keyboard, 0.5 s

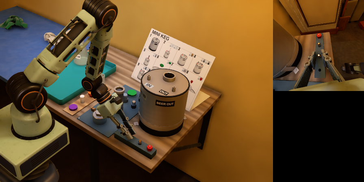R 16 971 996, 59 76 -28, -43 0 -90, 22. Base. Camera 1813, 3 60 80, 100 -5 0

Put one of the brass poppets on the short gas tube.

> x22
